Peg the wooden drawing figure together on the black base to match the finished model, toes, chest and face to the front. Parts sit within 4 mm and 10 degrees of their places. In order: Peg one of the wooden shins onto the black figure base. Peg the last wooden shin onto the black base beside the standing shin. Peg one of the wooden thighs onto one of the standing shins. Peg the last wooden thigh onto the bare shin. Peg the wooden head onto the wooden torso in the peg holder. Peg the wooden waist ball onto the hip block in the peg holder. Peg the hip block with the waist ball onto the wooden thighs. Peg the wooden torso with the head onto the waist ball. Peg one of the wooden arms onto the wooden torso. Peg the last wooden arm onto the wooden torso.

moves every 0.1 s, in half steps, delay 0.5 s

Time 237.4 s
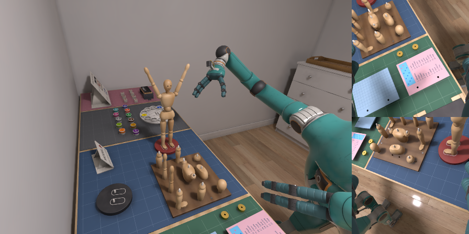C530 R541581449469566432426528561126t500425646i512574647m488574647e619588494 L567577311490566575598519496126t500575645i512426647m488426647e610594233

hold
R500496500 L500496500
R500486500e495494499 L501484502e494492506
R503472501e492486498 L503470501e493482509
R503458501499500503500e492474498 L502458499e494470510
R502448499e494462497 L502450499499500503500e495462512
R500446500e494454497 L501446502e497454511
R500452500e499452498 L501452502e502456508
R500454500500500500500e503452501 L502454499e504456507
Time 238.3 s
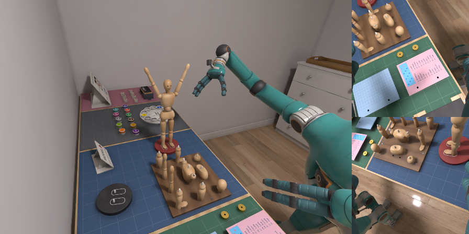C530 R541577449469566432426528561126t500425646i512574647m488574647e617586494 L568573311490566575598519496126t500575645i512426647m488426647e609591234

R502454499e504452500 L502454499e506454506
R502458499e505456501 L502458499e508456505
R502460499e507456500 L501462502e510460506
R502456499499500503500e510450501 L501456502e511454507
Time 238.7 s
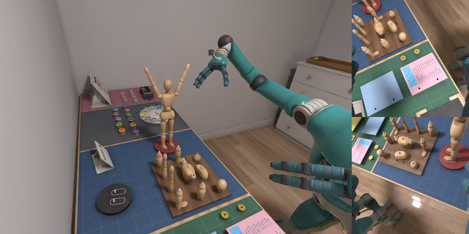C530 R541566449468566432426527561126t500425646i512574647m488574647e617577493 L568562312489566574598520496126t500575645i512426647m488426647e608582236

R502454499e513446502 L502454499499500503500e514452508
R502456499e512442500 L502456499e518452508
R499456498e513438499 L502458499e519450509
R499458498e513434499 L500458500e520450511
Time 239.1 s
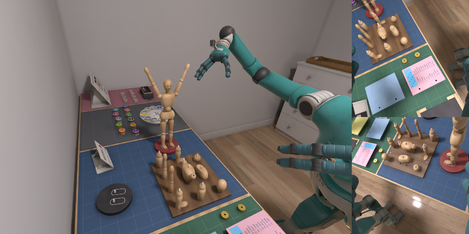C530 R542556449468566432426527561126t500425646i512574647m488574647e617567493 L568553312489566574598520496126t500575645i512426647m488426647e610573237

R499466498502498499500e513438499 L498466501501500497500e522454513
R496474498501498497500e510446497 L496476500e525460515
R492490498501500497500e502468496 L492492498501500497500e524472514
R492506498501502497500e494494494 L492506498500500496500e512492509
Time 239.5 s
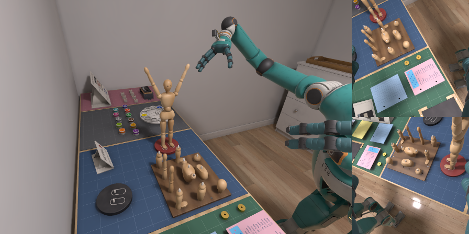C530 R542546449467565432426527561126t500425646i512574647m488574647e620554493 L569542312489566574598522496126t500575645i512426647m488426647e613562239

R492514498 L495514499
R496504500501500497500
hold
hold
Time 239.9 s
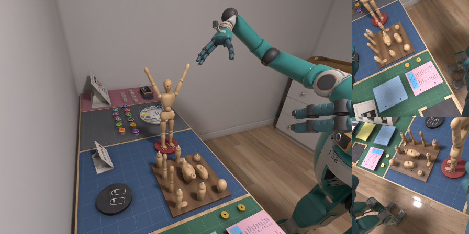C530 R542540449468566432426527561126t500425646i512574647m488574647e622543493 L568536312490566575598520496126t500575645i512426647m488426647e618553242

R501498513
R496498528 L500496500
R491498547
R488498558
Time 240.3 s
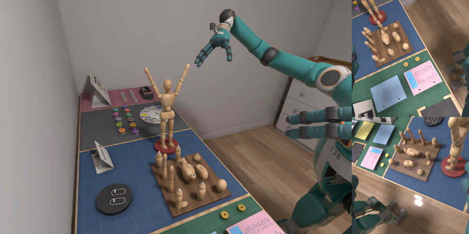C530 R540542449469567432426528561126t500425646i512574647m488574647e621544492 L567539311491566575598518496126t500575645i512426647m488426647e618554243

R489498553
R493498539
R496498521
R500498507
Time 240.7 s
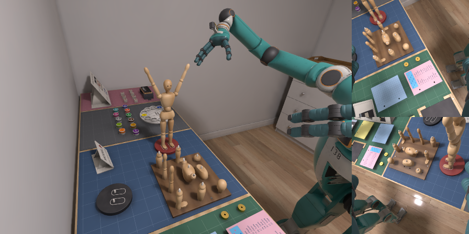C530 R540542455469567432426528562126t500425646i512574647m488574647e620543492 L567538311491566575598518496126t500575645i512426647m488426647e618554243

hold
hold
hold
hold
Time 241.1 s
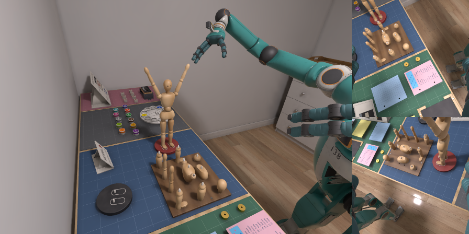C530 R538542463469567432426528561126t500425646i512574647m488574647e618543491 L567538311491566574598518496126t500575645i512426647m488426647e618554243

R500498500
hold
R500498500
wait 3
B501497499
B503493498
B506488496
B508483494
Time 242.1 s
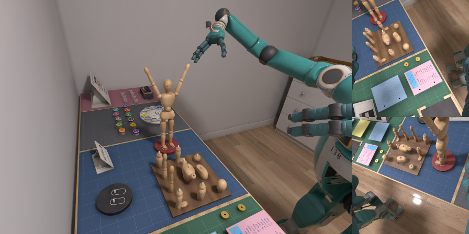C530 R538542463469567432426528562126t500425646i512574647m488574647e618542491 L567538311491566574598518496126t500575645i512426647m488426647e618554243

B510478492
B512474491
B514470490
B515467489
B516465488
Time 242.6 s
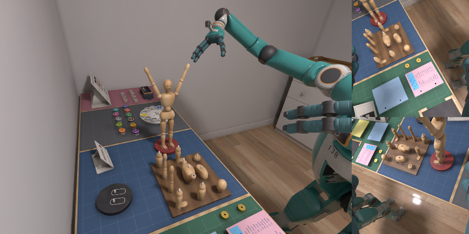C530 R537541468468567433427528562126t500425646i512574647m488574647e617542496 L565538315491566575598519495126t500575645i512426647m488426647e614554247

B517463488
B517463488
B517463487
B517463487
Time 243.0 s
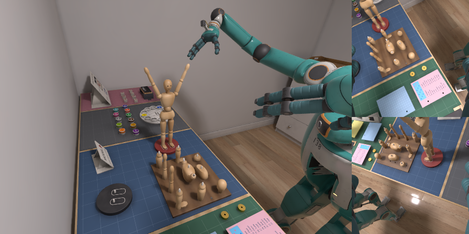C530 R532541482466567434429528564126t500425646i512574647m488574647e613542508 L556538329493566575598519492126t500575645i512426647m488426647e603554260

B516464488
B515466489
B514470490
B513473491
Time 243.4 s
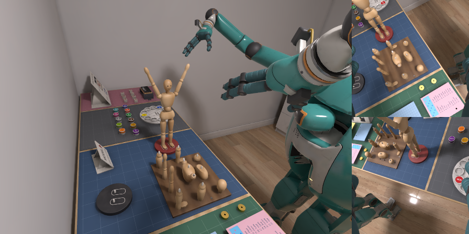C530 R527542501464567435431528567126t500425646i512574647m488574647e608542525 L545538347496566575598518489126t500575645i512426647m488426647e589554277

B511477492
B509481493
B506485495
B504490497
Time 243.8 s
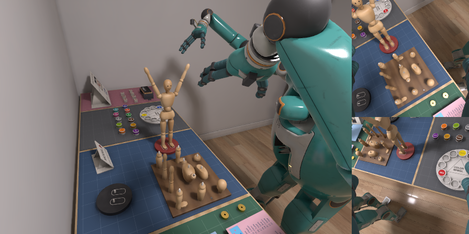C530 R522542520462567436434528569126t500425646i512574647m488574647e605542540 L535538366499566575597518485126t500575645i512426647m488426647e577554293

hold
hold
hold
hold
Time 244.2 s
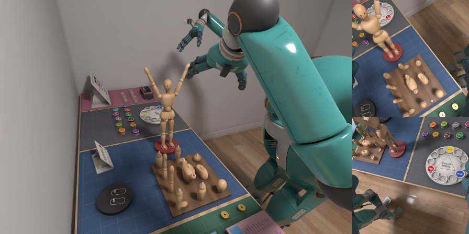C530 R520542532460567437435528571126t500425646i512574647m488574647e603542549 L529538377501566575597518483126t500575645i512426647m488426647e570554303

L499500503
hold
hold
hold
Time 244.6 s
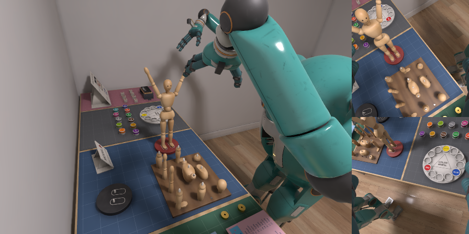C530 R520541534460567437435528571126t500425646i512574647m488574647e603542550 L528538379501566575597518483126t500575645i512426647m488426647e569554304

L500506496500496500500t500493500i500507500m500507500
L499514494500490500500t500488500i500512500m500512500
L497526490499482498500t500489500i500512500m500512500
L495534487497474499500t500491500i500511500m500511500
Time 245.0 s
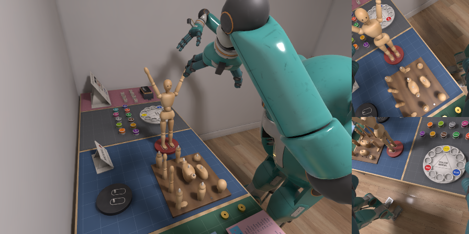C530 R520542534460567437435528571126t500425646i512574647m488574647e603542550 L528538379501566575597518483126t500575645i512426647m488426647e569554304

L493542481497468499500t500493500i500511500m500511500
L495546480497464499500t500494500i500511500m500511500
L493546481499462498500t500494500i500511500m500511500
L493544481500462500500t500494500i500511500m500511500
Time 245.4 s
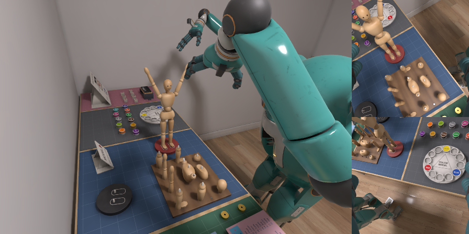C530 R520542534460567437435528571126t500425646i512574647m488574647e603542550 L528540378497566575598518488114t500566646i512435647m488435647e572556302

L493544481497462499500t500493500i500511500m500511500
L494544482497464499500t500492500i500511500m500511500
L494544485497464499500t500491500i500512500m500512500
L493544483497462499500t500491500i500512500m500512500
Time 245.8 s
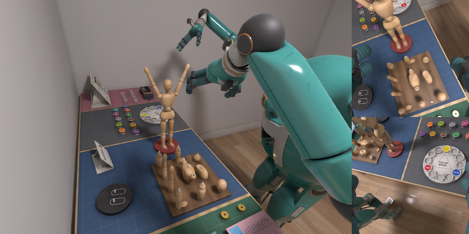C530 R520541534460567437435528571126t500425646i512574647m488574647e603542550 L526549374480568571598517511092t500557646i512448647m488448647e580560294

L493542483497462499500t500491500i500512500m500512500
L493542483497462499500t500491500i500506500m500506500
L494540485499462498500t500489500i500504500m500504500
L494542485499462498500t500488500
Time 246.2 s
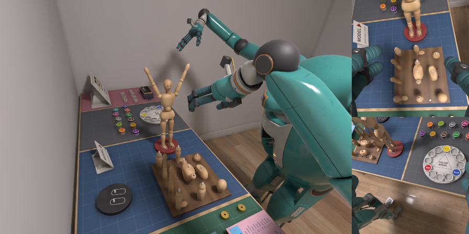C530 R520541534460567437435528571126t500425646i512574647m488574647e603542550 L524559370462568562591517538071t500549646i512461647m488461647e588563288

L493542483497462499500t500498499i500504499m500504499
L494540485497464499500t500495499i500506499m500506499
L494540485497464499500i500501499m500501499
L493542483497462499500t500492499i500503500m500503500
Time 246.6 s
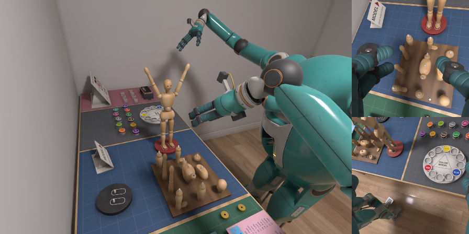C530 R520541534460567437435528571126t500425646i512574647m488574647e603542550 L522568367446570547577517562048t500538646i512473647m488473647e592564286

L493544483497462499500t500497500i500497500m500497500
L491544484499462498500
L492542486499462498500
L491544484497462499500
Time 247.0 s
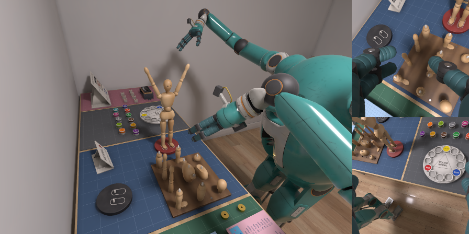C530 R520541534460567437435528571126t500425646i512574647m488574647e603542550 L520577363436571530557518580036t500530645i512477646m488477646e592567286

L493546483497462499500e480536528
L492546482497462499500
L491546484497464499500e480520526
L491544484497466499500e479502519
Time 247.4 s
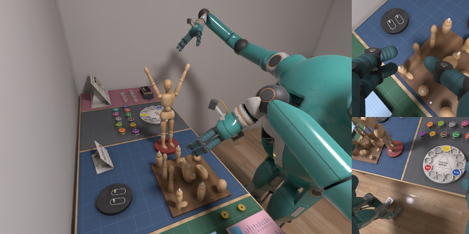C530 R520541534460567437435528571126t500425646i512574647m488574647e603542550 L518586359431572511533518593034t500526645i512475646m488475646e588572290

L492538486497470499500e480490514
L493530488499478498500e483488507
L494514494500488500500e490490503
hold
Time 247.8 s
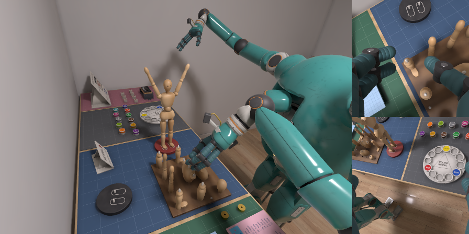C530 R520541534460567437435528571126t500425646i512574647m488574647e603542550 L516596355432572490506520598035t500526645i512474646m488474646e584578296

hold
hold
L497512499500504500500e503490494
L491526496500506500500e505484488
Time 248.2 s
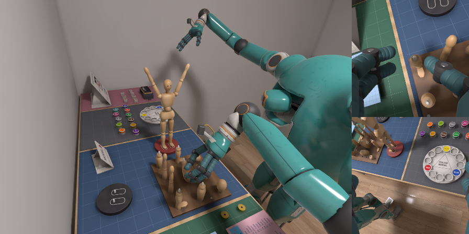C530 R520542534460567437435528571126t500425646i512574647m488574647e603542550 L514604352436573476487521597035t500526645i512474646m488474646e581576298

L484544493500508500500e510496489
L481558495500510500500
L483562494500510500500
L486558496500506500500
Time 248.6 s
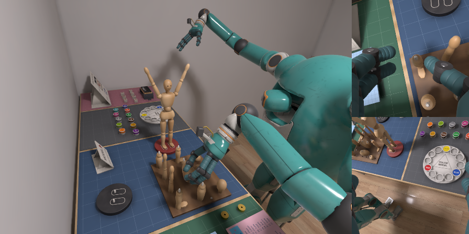C530 R520541534460567437435528571126t500425646i512574647m488574647e603542550 L514604352436573476487521597035t500526645i512474646m488474646e581575298

L490546499500504500500
L495534499
L499520498
L500506500
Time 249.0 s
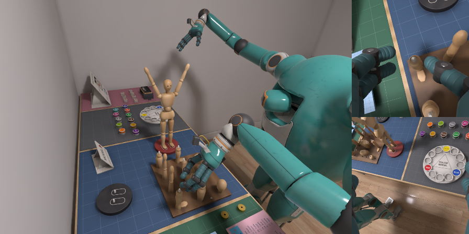C530 R520541534460567437435528571126t500425646i512574647m488574647e603542550 L511615351434573480493521598035t500526645i512474646m488474646e584577296

hold
hold
Lt500496500i500504500m500504500
hold
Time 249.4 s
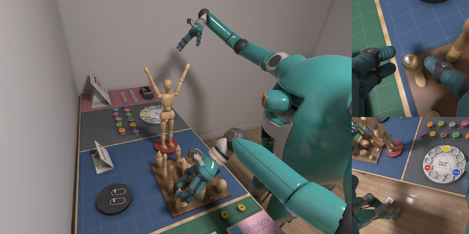C530 R520541534460567437435528571126t500425646i512574647m488574647e603542550 L509624350434573481495521598035t500526645i512474646m488474646e585580296

Lt500496500i500504500m500504500
Lt500496500i500504500m500504500
Lt500496500i500504500m500504500
Lt500496500i500504500m500504500
Lt500496500i500504500m500504500
Lt500496500i500504500m500504500
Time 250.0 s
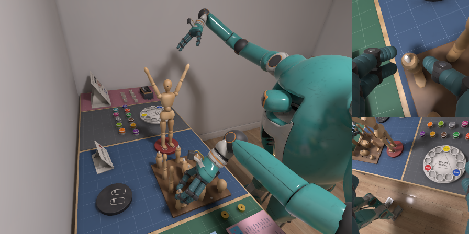C530 R520541534460567437435528571126t500425646i512574647m488574647e603542550 L509624351434573481495521598028t500523645i512477646m488477646e585580296

Lt500496500i500504500m500504500
Lt500496500i500504500m500504500
Lt500501500i500499500m500504500
Lt500498499i500501500m500501500
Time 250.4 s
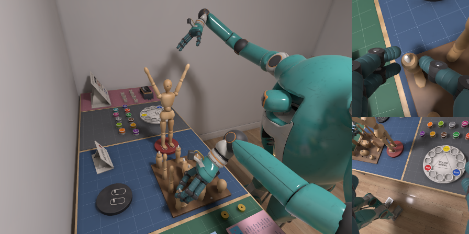C530 R520541534460567437435528571126t500425646i512574647m488574647e603542550 L509624351434573481495521598020t500518645i512482646m488482646e585580296

L500494500
L500484500t500496499
L497466499
L496450500
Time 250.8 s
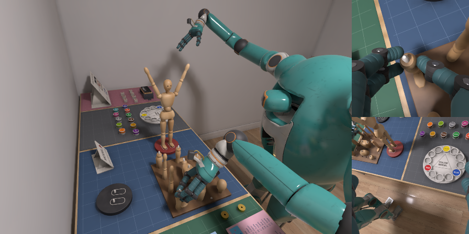C530 R520541534460567437435528571126t500425646i512574647m488574647e603542550 L509624351434573481495521598014t500516646i512484647m488485647e585580296

L488438503500502500500
L475430505
L463436508500504500500
L452454512500506500500
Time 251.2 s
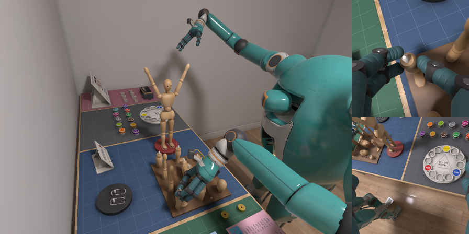C530 R520541534460567437435528571126t500425646i512574647m488574647e603542550 L509622351434573481495521598014t500515645i512484647m488485647e584578296

L439478515500506500500
L425502519500508500500
L414520520500512500500
L410530521500512500500
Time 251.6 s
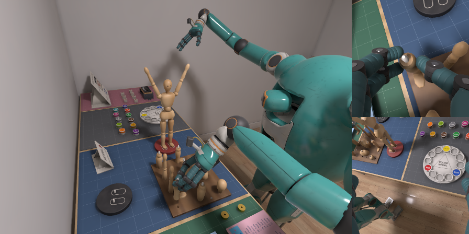C530 R520541534460567437435528571126t500425646i512574647m488574647e603542550 L505608351433572482496521598014t500515645i512484647m488484647e580571297

L408534522498512501500
L409534523498514501500
L414532520498512501500
L424530517500510500500
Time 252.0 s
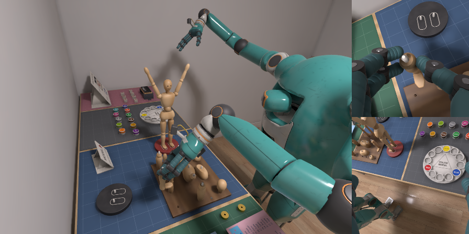C530 R520542534460567437435528571126t500425646i512574647m488574647e603542550 L491605355433573486502521598014t500515645i512484647m488484647e573570304

L439524515500508500500
L456518512500506500500t500499500i500503499m500502499
L474512506501504502500
L489506502
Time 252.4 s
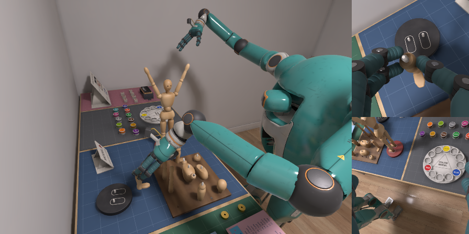C530 R520541534460567437435528571126t500425646i512574647m488574647e603542550 L471612360432573491511522597014t500515645i512484647m488484647e565572315

hold
hold
hold
L490500499
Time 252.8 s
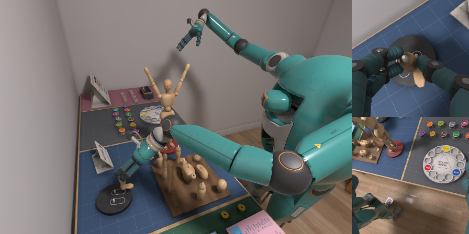C530 R520541534460567437435528571126t500425646i512574647m488574647e603542550 L459616363432573495516522596014t500515646i512484647m488485647e561572324

L478498499502498499500
L472500500503498498500
L474504499503498498500
L483508498
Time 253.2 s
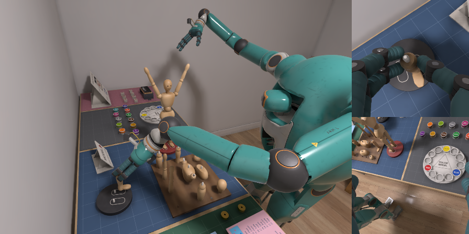C530 R520541534460567437435528571126t500425646i512574647m488574647e603542550 L459616363431573495516522596014t500516646i512485647m488485646e561572324

L493510500
L499514498
L500514500t500497499i500501500
L500514500
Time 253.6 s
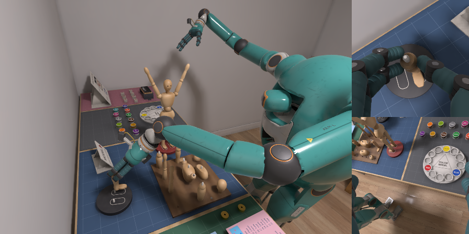C530 R520542534460567437435528571126t500425646i512574647m488574647e603542550 L454617363432573496515520597014t500516646i512485647m488485646e559571329

L500514500
L500512500
L500508500
L500504500
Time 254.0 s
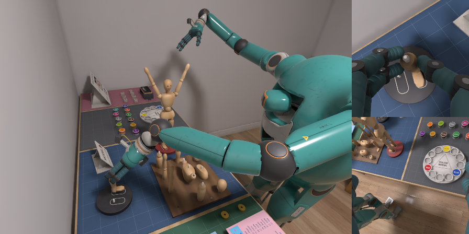C530 R520541534460567437435528571126t500425646i512574647m488574647e603542550 L453619363432573496515520597014t500516646i512484647m488485646e559572331

hold
hold
Lt500498499
L500498500t500499500i500501500m500501500
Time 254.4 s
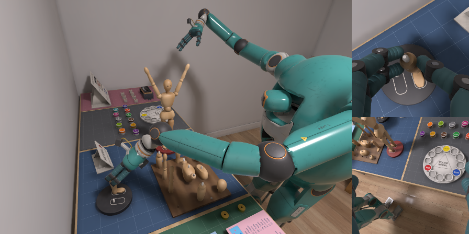C530 R520541534460567437435528571126t500425646i512574647m488574647e603542550 L452622363432573496515520597014t500515646i512484647m488485646e559573331

Lt500501500i500499500m500499500
L502494499t500502500i500498500m500498500
L506486499t500504500i500496500m500496500
L513478502t500505500i500495500m500495500
L523468507t500509500i500492500m500491500
L535462512500502500500m500493500
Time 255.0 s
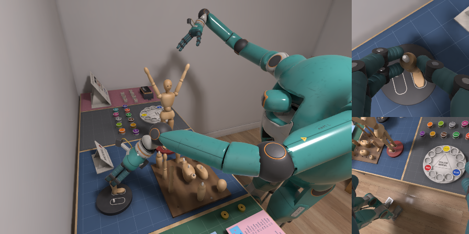C530 R520541534460567437435528571126t500425646i512574647m488574647e603542550 L453622363432573496515520597015t500516646i512484647m488485647e559573331

L548466527500504500500
L559474542500504500500
L570474552500506500500e513506478
L576470558500506500500e510506482
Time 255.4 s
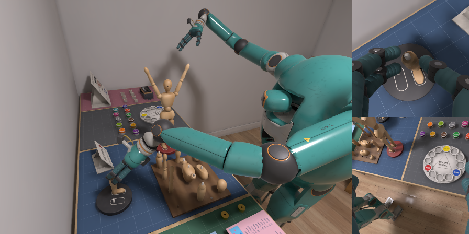C530 R520541534460567437435528571126t500425646i512574647m488574647e603542550 L455617364432573496515520597026t500522646i512479647m488479647e560571328

L578468561500506500500
L579472560500506500500
L579468560500506500500
L579470560500506500500
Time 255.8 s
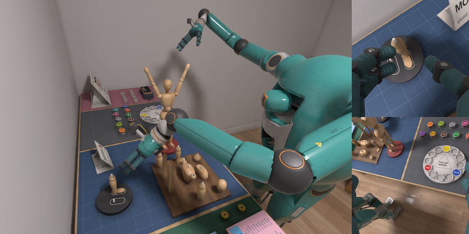C530 R520542534460567437435528571126t500425646i512574647m488574647e603542550 L468611371432573498519520596035t500526646i512474647m488475647e562571321

L578476561499508498500
L577484559499506498500
L569504554500506500500
L562526550
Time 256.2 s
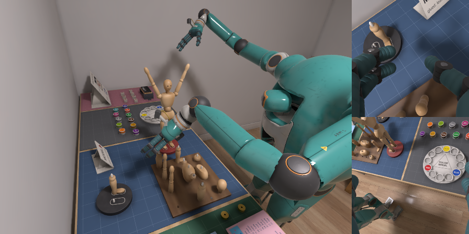C530 R520541534460567437435528571126t500425646i512574647m488574647e603542550 L485604384431573501523520595035t500526646i512474647m488474647e563571319

L550548538500504500500
L538558529
L526552520
L516536511
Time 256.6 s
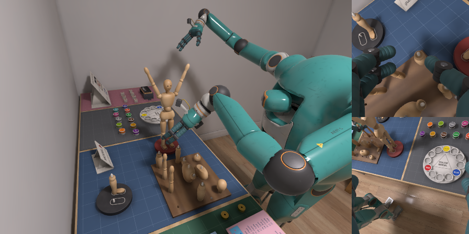C530 R520541534460567437435528571126t500425646i512574647m488574647e603542550 L502601396431573504527520594035t500526646i512474647m488474647e562572322

L508520505
hold
hold
hold
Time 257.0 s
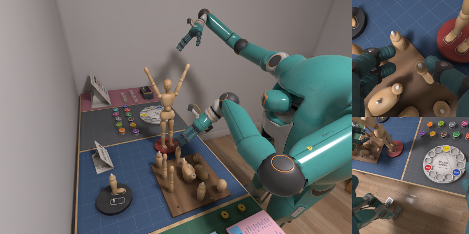C530 R520542534460567437435528571126t500425646i512574647m488574647e603542550 L511612403431573505529520594035t500526646i512474647m488474647e563579326

L497508502
L493520504
L491532505
L490538503e507522508
L492534502e509520507
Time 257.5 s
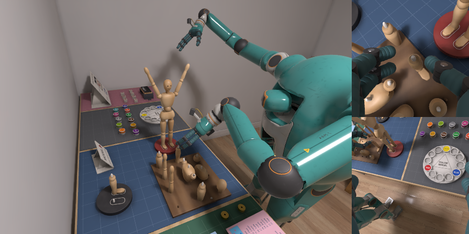C530 R520541534460567437435528571126t500425646i512574647m488574647e603542550 L512614404431573505529520594035t500526646i512474647m488474647e563580326

L497524502e505514504
L498512501e502504503
Le501502502
L500498500498500501500
